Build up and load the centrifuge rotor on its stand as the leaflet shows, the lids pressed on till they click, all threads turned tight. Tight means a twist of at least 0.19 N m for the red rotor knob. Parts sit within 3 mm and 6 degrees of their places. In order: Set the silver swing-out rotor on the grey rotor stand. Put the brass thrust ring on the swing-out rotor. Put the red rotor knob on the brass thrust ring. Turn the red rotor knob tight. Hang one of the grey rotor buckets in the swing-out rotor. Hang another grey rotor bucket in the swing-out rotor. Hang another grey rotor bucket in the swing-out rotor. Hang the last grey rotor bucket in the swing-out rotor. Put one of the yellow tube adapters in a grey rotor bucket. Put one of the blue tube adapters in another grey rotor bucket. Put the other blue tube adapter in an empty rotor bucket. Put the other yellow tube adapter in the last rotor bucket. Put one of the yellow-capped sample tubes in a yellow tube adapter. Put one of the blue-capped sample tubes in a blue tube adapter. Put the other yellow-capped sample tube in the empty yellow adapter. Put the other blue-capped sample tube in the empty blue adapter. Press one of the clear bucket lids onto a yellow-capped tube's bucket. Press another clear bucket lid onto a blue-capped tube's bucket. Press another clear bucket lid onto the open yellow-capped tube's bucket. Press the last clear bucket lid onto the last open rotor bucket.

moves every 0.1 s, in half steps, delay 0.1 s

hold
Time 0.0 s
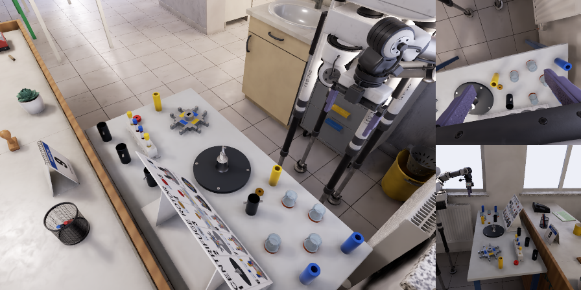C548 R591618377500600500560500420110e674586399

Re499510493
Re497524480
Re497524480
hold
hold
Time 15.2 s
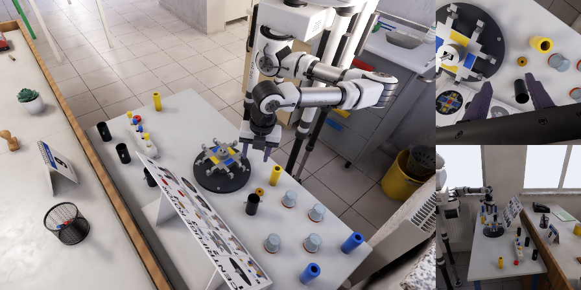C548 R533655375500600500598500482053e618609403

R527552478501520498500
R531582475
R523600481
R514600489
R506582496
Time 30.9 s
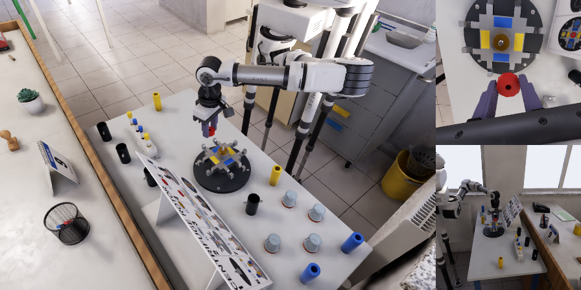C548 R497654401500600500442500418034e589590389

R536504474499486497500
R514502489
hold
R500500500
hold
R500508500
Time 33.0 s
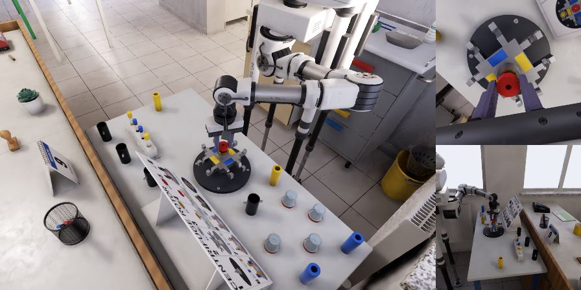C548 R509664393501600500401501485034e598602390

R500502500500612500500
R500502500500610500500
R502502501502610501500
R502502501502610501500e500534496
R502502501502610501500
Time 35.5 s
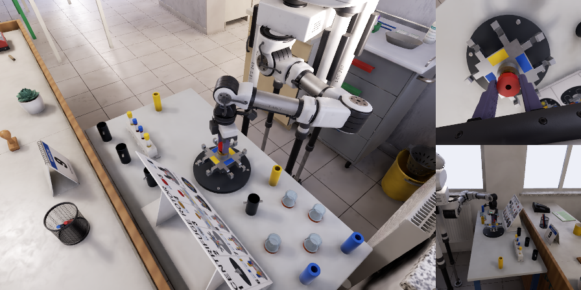C548 R509664393500600500531500405034e597619387

hold
hold
hold
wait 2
R499500502500492500500
R499500502500456500500
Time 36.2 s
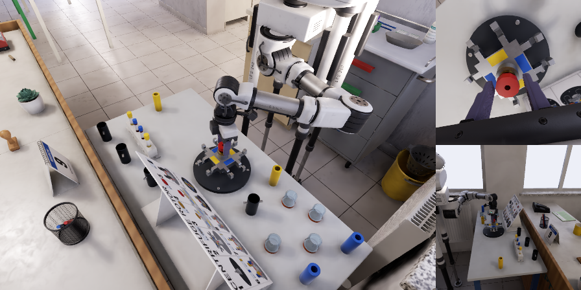C548 R509664393500600500531500405047e598619387

R500500500500416500500
R500500500500398500500
R500500500500396500500
R500500500500396500500
R500500500500394500500
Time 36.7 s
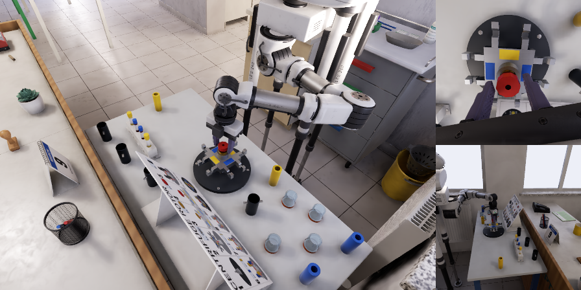C548 R509664393500600500586500449047e598615387

R500500500500394500500
R500500500500396500500
R500500500500396500500
R500500500500394500500
R500500500500394500500
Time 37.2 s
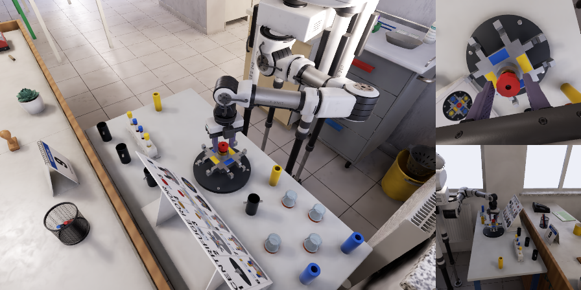C548 R509664393501600500590499544047e598608388

R500500500500396500500
R500500500500396500500e500480504
R500500500500396500500
R500500500500396500500
R500500500498394499500
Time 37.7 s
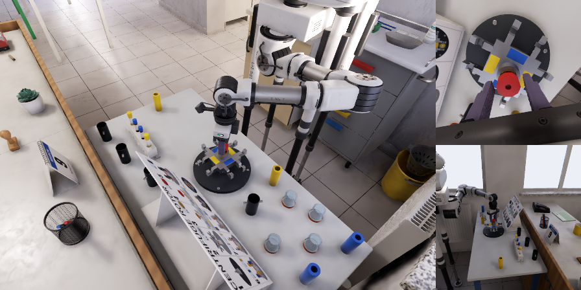C548 R509664393501600501512499599047e599602390

R500498500500394500500
R499498502500396500500
R500500500500396500500
R500500500500396500500e498492504
R500500500500396500500e501510498
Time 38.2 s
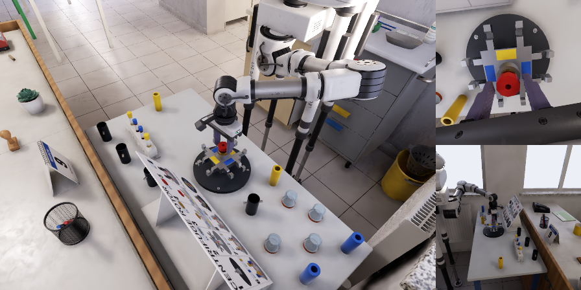C548 R509664393501600501424500564047e598593392

R500500500500396500500
R500500500498394499500e502496501
R500500500498394499500e499508497
R500500500500396500500
R500500500500402500500e499492502
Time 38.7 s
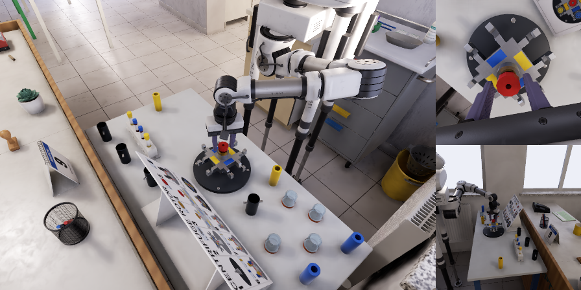C548 R509664393500600500404500471047e598593392

R500500500500430500500e498516495
R500500500500462500500
hold
hold
R500500500500500500500
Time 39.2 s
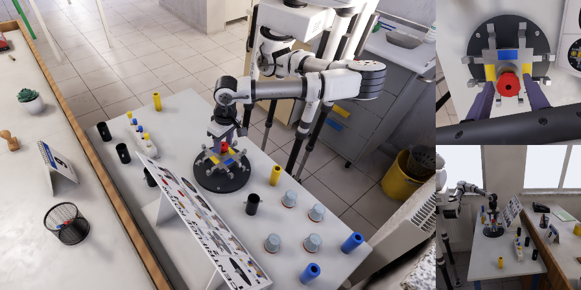C548 R509664393500600500433500426047e598594392

R500500500500500500481
hold
hold
hold
hold
hold
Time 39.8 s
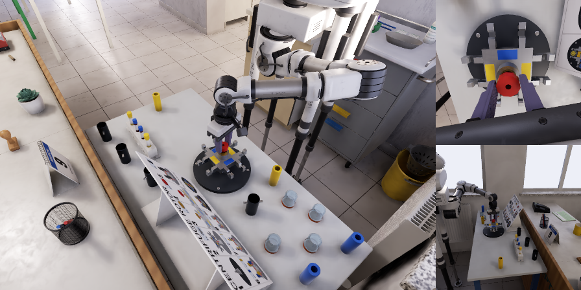C548 R509664393500600500433500426035e598594392

R500500500500524500500
R500500500500566500500e502528492
R500500500500596500490
R500500500500606500500
R500500500500606500500
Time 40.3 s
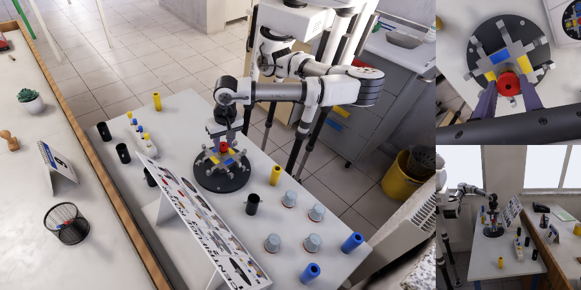C548 R509664393500600500405500469035e598598391

R500500500503606499500
R500500500503606499500
R500500500500606500500
R500500500500608500500e497534492
R500500500500608500500
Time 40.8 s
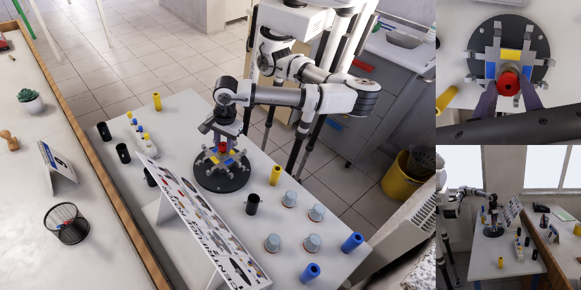C548 R509664393501600500423500564035e598605389

R500500500502606501500
R500500500502606501500
R500500500500606500500
R500500500502606501500
R500500500502608501500
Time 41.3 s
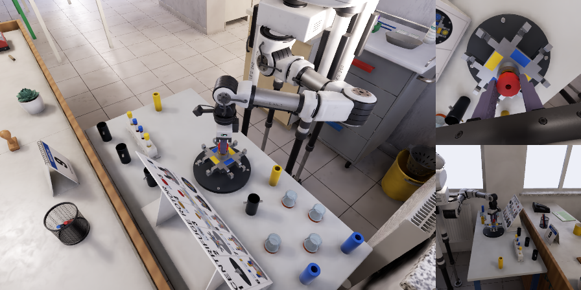C548 R509664393501600500513500599035e598613387

R500500500500608500500
R500500500500606500500
R500500500503606499500e496506498
R500500500503606499500e502488501
R500500500500606500500
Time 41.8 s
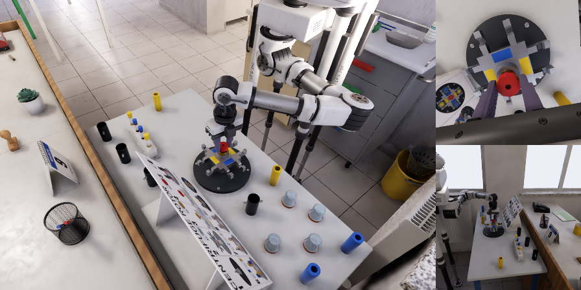C548 R509664393501600500591500542035e598617387

R500500500500608500500
R500500500501608498500
R500500500500606500500
R500500500500606500500e505484503
R500500500501606498500
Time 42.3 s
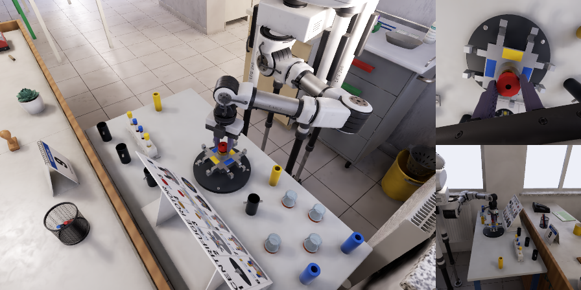C548 R509664393500600500584500446035e597619387

R500500500500606500500
R500500500500588500500
R500500500500554500500
R500500500500526500500
hold
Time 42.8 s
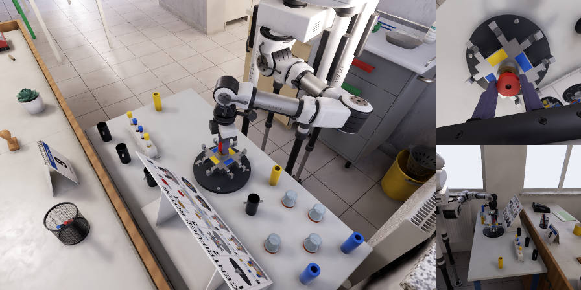C548 R509664393500600500525500403035e598619387

hold
R500500500500500500512
hold
hold
hold
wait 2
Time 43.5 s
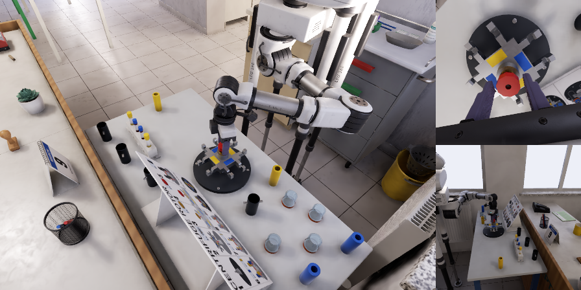C548 R509664393500600500523500403047e597619387

R500500500500492500500
R500500500500456500500
R500500500500416500500
R500500500500398500500
R502500501500396500500
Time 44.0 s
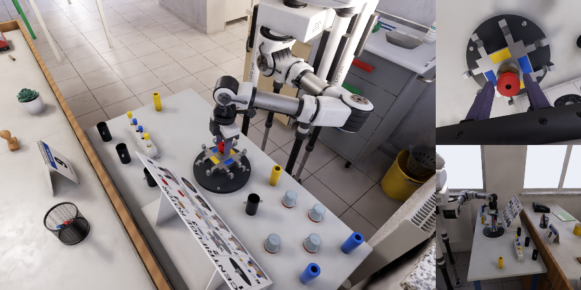C548 R509664393500600500545500411047e598617387

R500500500500396500500
R500500500500396500500
R500500500500394500500
R500500500500394500500
R500500500500396500500
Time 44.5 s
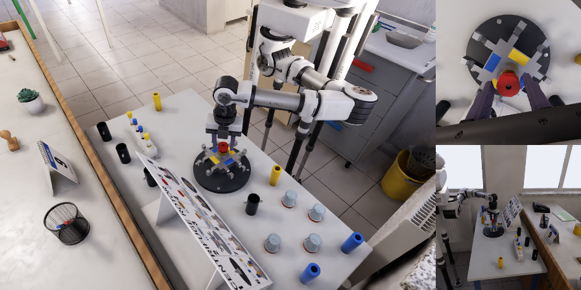C548 R509664393501600500600499498047e598611388

R500500500500396500500
R500500500500394500500
R500500500500394500500
R500500500500396500500
R500500500500396500500
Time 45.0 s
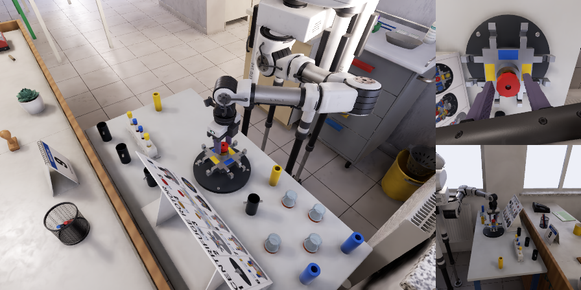C548 R509664393501600500556499583047e598604389

R500500500500396500500
R500500500500396500500
R500500500498396499500
R500500500498394499500
R500500500500394500500e499478506
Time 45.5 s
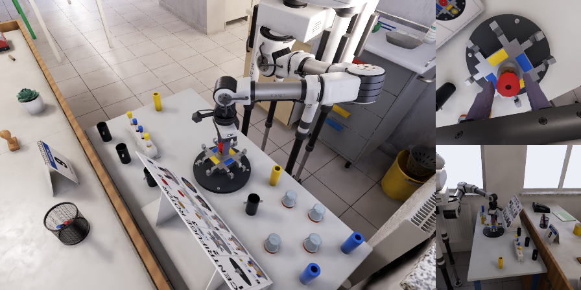C548 R509664393501600500462500593047e598595391

R500500500500396500500e501506498
R500500500500396500500
R500500500500396500500e500490504
R500498500498396499500e504508497
R500500500498394499500
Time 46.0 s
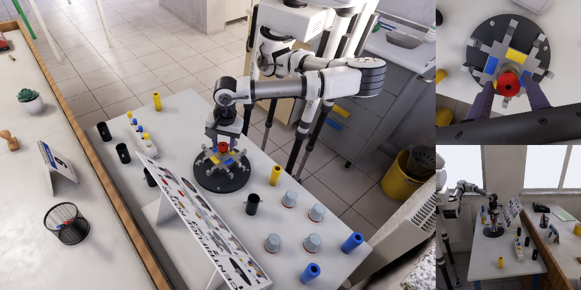C548 R509664393501600501402500519047e598592392

R500502500500394500500e503504499
R500500500500402500500e504512497
R500500500500430500500
R500500500500462500500
hold
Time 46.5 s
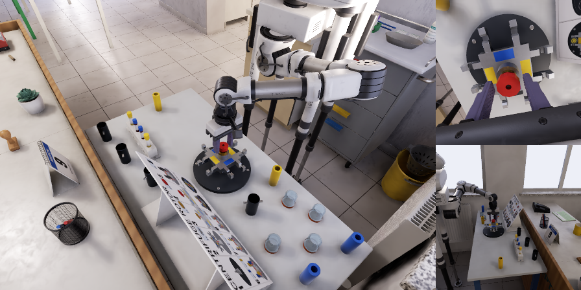C548 R509664393500600501423501436047e598593392

hold
R500500500500500500500
R500500500500500500481
hold
hold
hold
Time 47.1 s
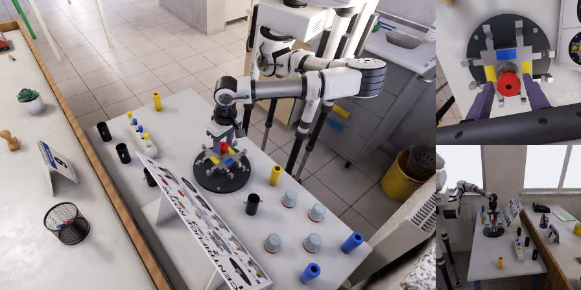C548 R509664393500600501427501431047e598593392

hold
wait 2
R500500500500500500492
R500500500500524500500
R500500500500566500500
R500500500500594500500e501534489
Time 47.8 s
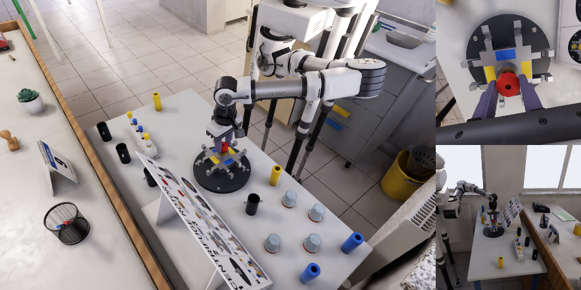C548 R509664393500600501423500437034e598593392

R500500500500604500500
R500500500500606500500
R500500500500604500500
R500500500502604501500
R500500500502606501500
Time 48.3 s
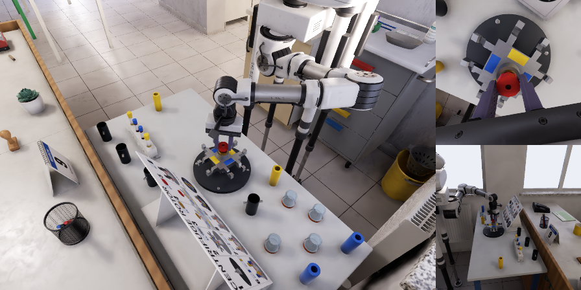C548 R509664393501600500403501525034e598601390

R500500500500606500500e499532493
R500500500500604500500
R500500500502604501500
R500500500502604501500
R500500500500606500500
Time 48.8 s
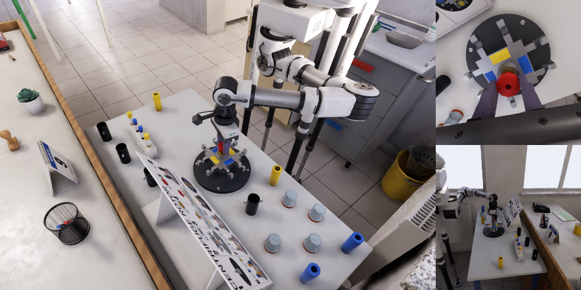C548 R509665393501600500468500595034e598609388

R500500500502606501500
R500500500502604501500
R500500500500604500500
R500500500500606500500
R500500500502606501500e499528497
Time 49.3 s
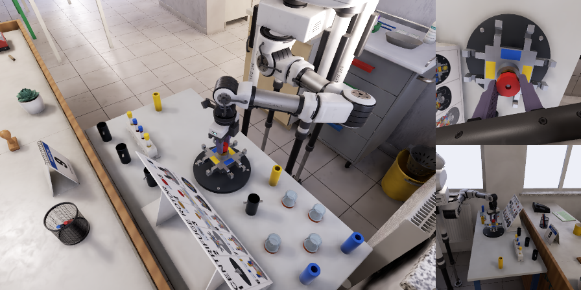C548 R509665393501600500562500579034e598615387

R500500500502606501500
R500500500500604500500e497490501
R500500500500604500500e501476503
R500500500500606500500
R500500500500606500500
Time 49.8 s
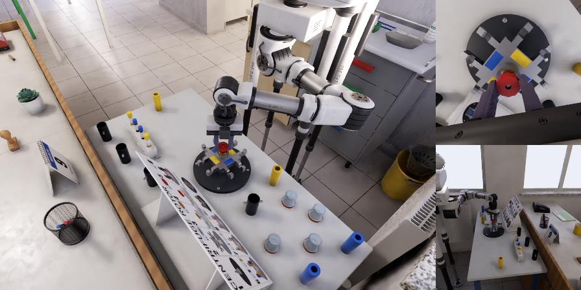C548 R509665393500600500600500491034e598616387

R500500500500604500500
R500500500500604500500
R500500500500606500500
R500500500500586500500
R500500500500552500500
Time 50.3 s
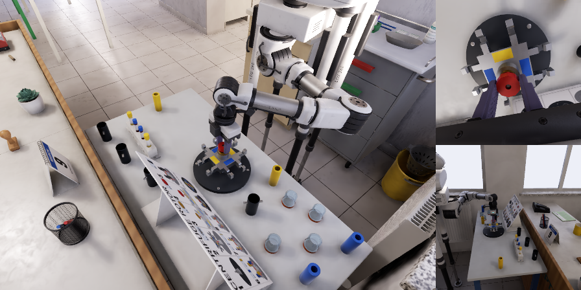C548 R509665393500600500547500412034e597620387

R500500500500524500500
hold
R502500501500502500500
hold
hold
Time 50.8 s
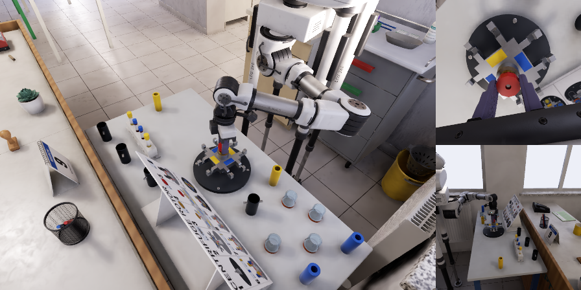C548 R509665393500600500523500403034e597621387

R500500500500500500513
hold
hold
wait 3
R500500500500476500500
R500500500500434500500e503464504
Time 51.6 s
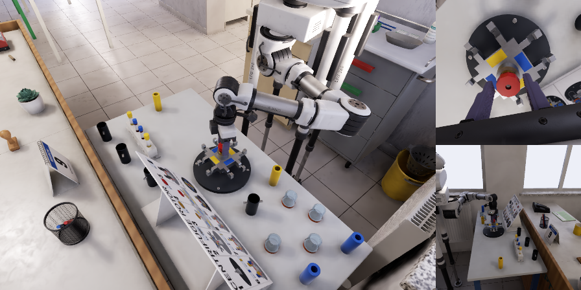C548 R509665393500600500523500403047e597621387

R500500500500406500500e504444506
R502498501500396500500
R502500501500394500500
R500500500500396500500
R500500500500396500500
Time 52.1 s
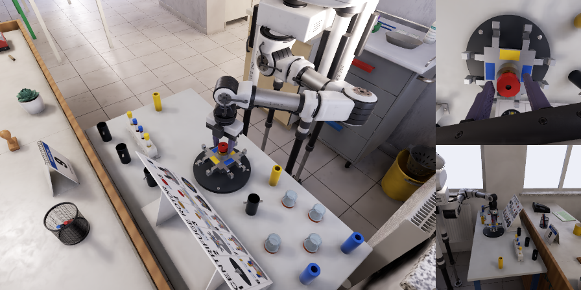C548 R509665393501600500587499451047e598612388

R500500500500394500500
R500500500500394500500
R500500500500396500500
R500500500500396500500
R500500500500396500500
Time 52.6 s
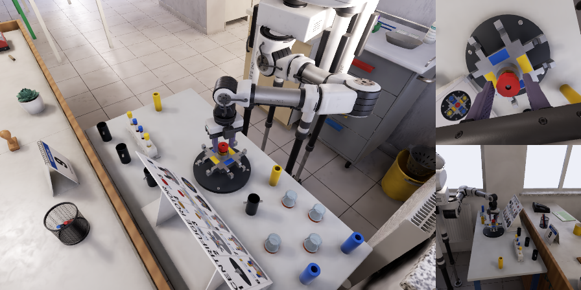C548 R509665393501600500589499546047e598605389

R500500500500396500500e503488504
R500500500500396500500
R500500500500394500500e500484504
R500498500498394499500
R500500500498396499500
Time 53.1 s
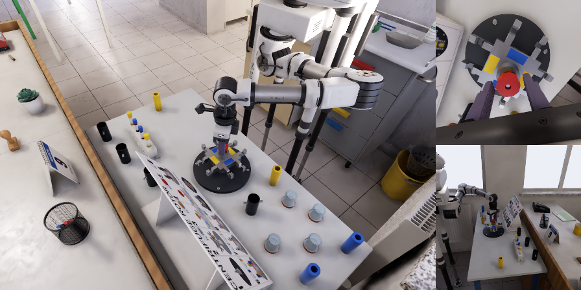C548 R509665393501600501510499599047e598600390

R500500500500396500500
R500500500500396500500
R500500500500396500500e499482506
R500500500498394499500e499492502
R500500500498394499500e500514496
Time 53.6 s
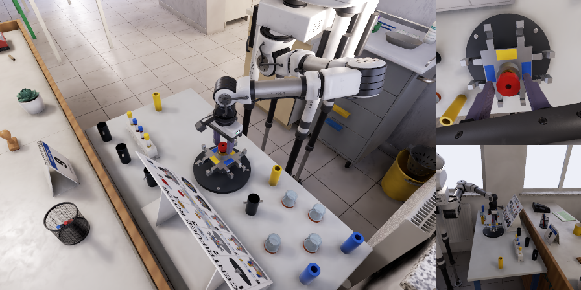C548 R509665393501600501423500564047e598592392

R500500500500396500500
R500500500500396500500e500490504
R500500500498396499500e499506497
R500500500500396500500
R500500500500414500500e498488504
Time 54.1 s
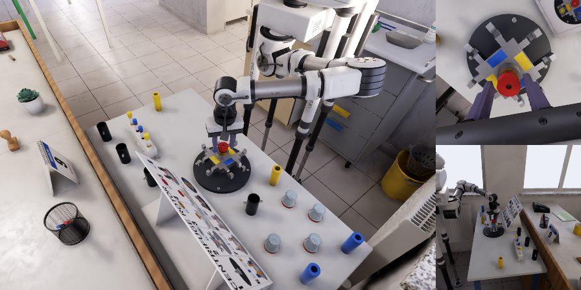C548 R509665393501600500405501470047e598593392

R500500500500446500500
R500500500500476500500
R500500500500492500500
hold
R500500500
